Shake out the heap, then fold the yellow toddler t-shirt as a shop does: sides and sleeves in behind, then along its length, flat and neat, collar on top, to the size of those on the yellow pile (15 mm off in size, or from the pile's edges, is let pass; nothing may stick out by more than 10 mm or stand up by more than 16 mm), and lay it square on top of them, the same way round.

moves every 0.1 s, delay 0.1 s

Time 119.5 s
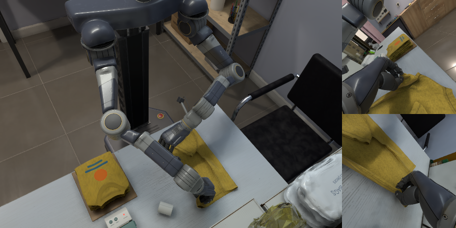C553 R547755347489597479586520546000t516546621i522557626m503555625r488551622l472552610e468690385 L515745395481597488582522553000t519454621i524442626m504449623r487450622l473448609e589714475

R502499503496499504500 L512506509496504506500
R502500503497499505500m501491496 L512507508496503506500
R502500503497500505500 L512507507497503505500
R502500503497500504500 L512508507498503505500
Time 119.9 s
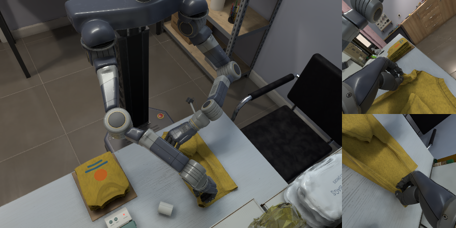C553 R547755347482595474584529546000t516546621i522557626m503554625r488551622l472552610e470688385 L520748399472594483582533547000t519454621i524442626m504449623r487450622l473448609e588720485

R502501502497500504500r500499500 L511509508498503505500
R501501502497500504500 L510509507497503505500i495521491
R501501503497500503500 L510509507498503504500
R501502502497500503500t503523488 L510509506498503504500
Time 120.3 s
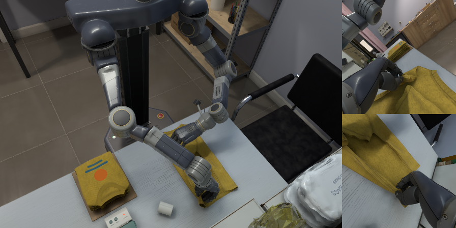C553 R548756348476592469582536544000t516546621i522557626m503554625r488550622l472552610e474687386 L525751401464591481581541541000t517453621i519441626m504449623r487450622l473448609e586725492

R501502502498500503500 L509509506498503503500i502523491e498504507
R501501502498499503500 L509508506499502503500e499502506
R500501502498499502500i498480492 L508507506499502503500
R500501502498500502500l500499500 L506505505m500504498r500501500l500501500
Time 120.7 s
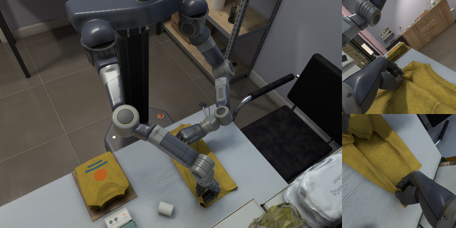C553 R549756348473590467581540543000t516546621i522558626m503554625r488550622l472552610e476687387 L528755404459589481581546538000t520453621i524441627m505450623r487450622l473448609e584728496

L503503503500501501500
R499500501t504524487 L500501501t499477488
Rm501491496 L499500501500500500500
hold
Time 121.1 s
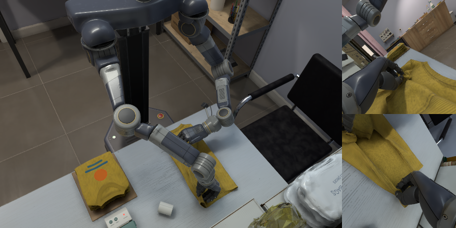C553 R549757348471589465580543543000t516546621i521557626m503554625r488550622l472552610e477686387 L530756405456588480580548536000t520452621i526441627m504450623r487451622l473449609e583728497

hold
hold
Rr500499500
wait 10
L500497501
R500499502 L501495501499500501500
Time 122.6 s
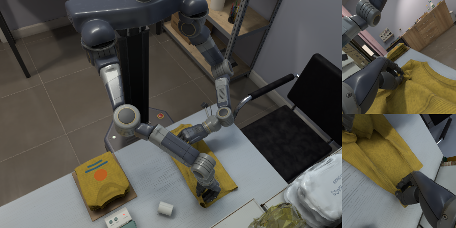C553 R549757348471589465580542543000t516546621i521557626m503554625r488549622l472551610e477686387 L530756405456588480580548536000t520451621i526441627m504450623r487451622l473449609e583729497

R502499502 L503495502499500502500
R503499503499500501500 L504496503499500502500
R502499503 L505497503
R502499503 L505498504499500501500
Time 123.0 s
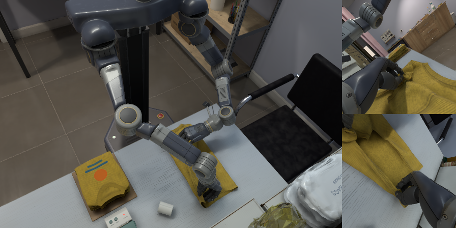C553 R550757349470589465580543542000t516546621i521557626m503554625r488549622l472551610e478686388 L532755405454586479579550536000t520451621i526441627m504450623r487451622l473449609e583729498

R502499502500500501500 L506499504499500502500
R502499503 L506500504
R502499503499500500500 L506500504500500501500
R501498502499500500500 L504500504500500501500
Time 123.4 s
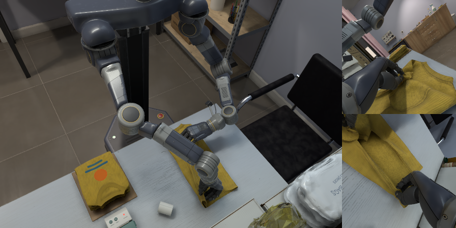C553 R551757350469588465579544542000t516546621i521557626m503554625r488549622l472551610e480686388 L534754407453585478578552535000t520451621i526441627m504450623r487451622l473449609e583729500

L502500502
hold
hold
hold
hold
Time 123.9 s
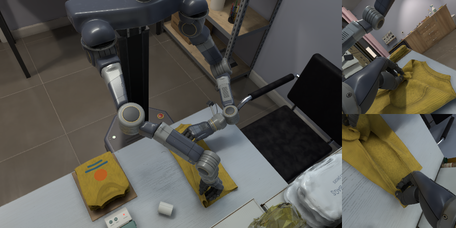C553 R552757350469588464579545542000t516546621i521557626m503554625r488549622l472551610e481686389 L536754407452585478577553535000t520451621i526441627m504450623r487451622l473449609e583730501

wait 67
L498500501
L496500500
L495500499
L495501498
L495501498
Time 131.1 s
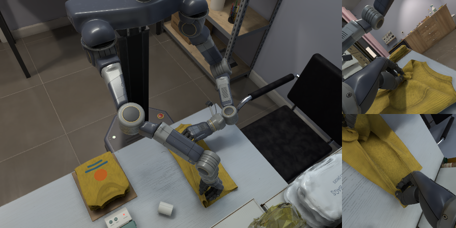C553 R552757350469588464579545542000t516546621i521557626m503554625r488549622l472551610e481686389 L534755407452585478577553535000t520451621i526441627m504450623r487451622l473449609e582730500

L495500499
hold
hold
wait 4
R500499501t503524488r500501500 Lt500479488
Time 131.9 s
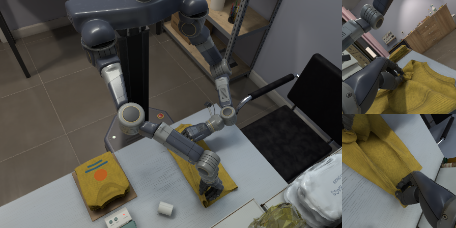C553 R552757350469588464579545542000t516546621i521557626m503554625r488549622l472551610e481686389 L533755406452585478577553535000t520451621i526441627m504450623r487451622l473449609e582730500

R501499502t502514494i499487495m501495498r500504500l500503500 L500499501499501500500t498488494i494517493m500500499r500497500l499497500
R502497503501500499500t500497500i500498498m501503499r500510500l500509500 L500498501t496506501i496505497m500492502r500490500l499490501
R502496503501500498500t499490503i500501499m500504500r500509500l500506500 L500497501t496513503i497502498l500492500
R503497503501500497500t499482503i500507499m500511500r500507499l500512500 L501497502t497522504i498495499m500485503r500487500l500490500e504497500
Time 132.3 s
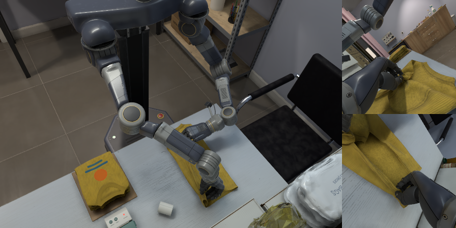C553 R553756351470589465579544542000t516544622i521558626m504556625r488555622l472557610e481686389 L533755406452585478578553534000t517453621i522440626m504446624r487445622l472443610e582730499

R503497504502501497500i500505500m500506500r500505500l501506500 L502497503i498497499m500493501r500495500l500495499
R504496504502501497500t500488500i500509500m500509500r500509500l500510500 L504497504t500512501i499492500m500491500r500492500l500491500
R504495504502500497500t500497500i500503500m500503500r500506500l500504500 L507497505t500502500i500497500m500498500r500497500l500495500
R504494504503500496500t500495500i500507500m500507500r500509500l500508500 L509496506502499497500t500503500i501494501m500495500r500494500l500493500
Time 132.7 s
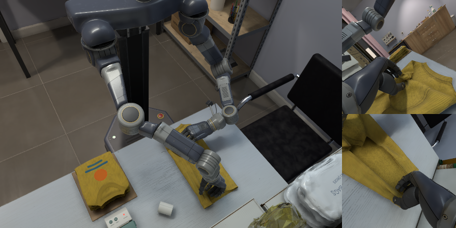C553 R555755352474591467582539543024t515527624i521566625m504566625r488565621l472568610e481686389 L535754407452585478578553534023t515473625i520435625m504434625r487435622l472433610e583729500

R503492503504500495500t500497500i500504500m500503500r500505500l500504499 L511494507504497493500
R500488501504500494500t500495500i500506500m500505500r500506500l500506499e492496496 L510490508506496488500t500504500i500495500m500496500r500496500l500495500
R498485500504501493500i500503500l500503500 L508485507507496485500i500498500m500498500l500498500
R495483499504501493500t500496500i500503500m500504500r500503500l500504500 L504479504508496484500t500505500i500495500m500495500r500495500l500495500e525474490
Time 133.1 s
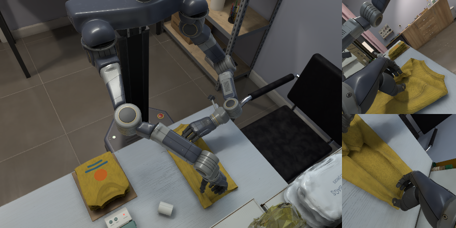C553 R556751353481594473584530545034t515522624i521572625m504571625r488572621l472574609e478685387 L540750410464592482582540541031t515476625i521430626m504430625r487430622l472427609e587727503

R494484498504500493500 L501478502508496485500m500496500e525471485
R495490498503500496500 L500485501504497491500
L499495501501499497500
hold
